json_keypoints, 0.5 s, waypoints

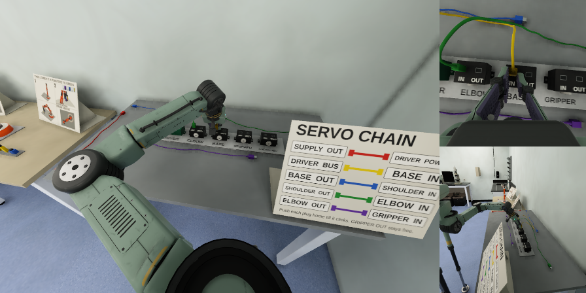R 795 95 80, 51 2 -86, 3 -100 0, 15. Base. Camera 237 10 501, 71 9 -70, 12 -99 0
{"arm": {"points": [733.6, 93.2, 182.7, 794.5, 112.6, 79.6, 795.7, 77.8, 79.7]}, "base": [0.0, 0.0, 0.000]}

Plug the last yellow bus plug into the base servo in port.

{"arm": {"points": [736.4, 96.6, 167.2, 797.0, 109.4, 63.5, 796.9, 82.4, 63.7]}}
